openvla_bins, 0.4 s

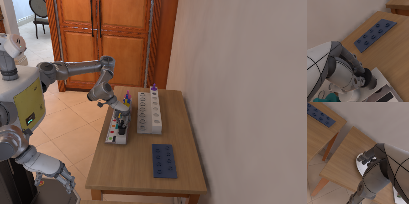R -353 290 779, -10 85 52, 99 12 0, 104, tips 9 -10 133, 25 112 135, 7 113 135, -11 113 131. L -181 130 1272, -7 86 50, -99 -11 4, 6, tips 16 -36 134, 26 -60 135, 7 -58 135, -11 -46 60. Base. Camera 908, 10 -85 -52

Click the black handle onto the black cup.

127 128 128 128 128 128 255 128 128 128 128 128 128 128 128 128 128 128 128 127 126 126 129 128 127 0 128 128 128 128 128 128 128 128 128 128 128 128 128 128 128
